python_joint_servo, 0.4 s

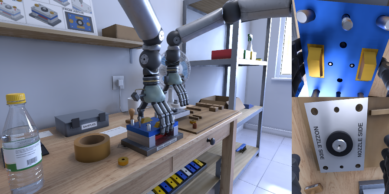R joints 106 25 -127 79 -63 19 -34, 619 -215 861, 0 0 -100, -100 4 0, 126, tips 0 -76 145, 23 74 146, 0 74 147, -23 74 146. L joints 102 14 -120 96 -61 10 -10, 511 56 824, -2 -2 -100, 100 -1 -2, 108, tips 0 65 144, 23 -61 147, 0 -61 147, -23 -60 147. Torso joints 695. Base. Camera 116 492 1017, 69 -70 -15, -71 -70 -2
right.servo_j([1.842, 0.432, -2.210, 1.374, -1.102, 0.335, -0.586])
right.gripper.move(0.126)
right.move_thumb(0.000, -0.076, 0.145)
right.move_index(0.023, 0.074, 0.146)
right.move_middle(0.000, 0.074, 0.147)
right.move_ring(-0.023, 0.074, 0.146)
left.servo_j([1.774, 0.250, -2.103, 1.670, -1.059, 0.173, -0.172])
left.gripper.move(0.108)
left.move_thumb(0.000, 0.065, 0.144)
left.move_index(0.023, -0.061, 0.147)
left.move_middle(0.000, -0.061, 0.147)
left.move_ring(-0.023, -0.060, 0.147)
torso.move(0.695)
base.move(0.000, 0.000, 0.000)

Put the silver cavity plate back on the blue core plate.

right.move_index(0.023, 0.075, 0.146)
left.servo_j([1.773, 0.251, -2.103, 1.674, -1.057, 0.169, -0.171])
left.gripper.move(0.119)
left.move_thumb(0.000, 0.071, 0.145)
left.move_index(0.023, -0.067, 0.147)
left.move_middle(0.000, -0.067, 0.147)
left.move_ring(-0.023, -0.067, 0.147)
base.move(0.000, 0.000, -0.001)
